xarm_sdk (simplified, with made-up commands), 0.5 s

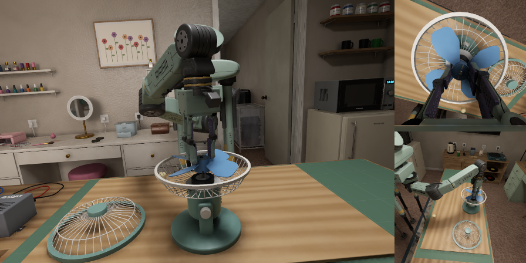R 795 17 214, 0 -1 -100, 45 -89 1, 38. Base. Camera 1278 48 366, -98 -8 -21, -7 100 -6
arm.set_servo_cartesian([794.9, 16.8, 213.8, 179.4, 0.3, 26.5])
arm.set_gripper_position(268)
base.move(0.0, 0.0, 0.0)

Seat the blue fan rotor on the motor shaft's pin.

arm.set_servo_cartesian([794.7, 16.6, 203.0, 179.4, 0.3, 26.6])
arm.set_gripper_position(165)
